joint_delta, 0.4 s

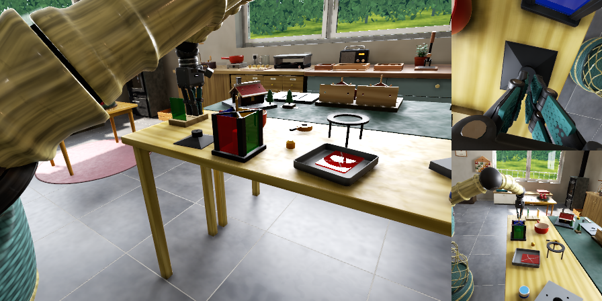R joints 123 31 56 100 -65 -72 -19, 756 -108 115, 0 -1 -100, -96 27 0, 8. Torso joints 484. Camera -37 -575 334, 84 38 -38, 38 -92 -7

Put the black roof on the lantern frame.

R484501495505484516474540
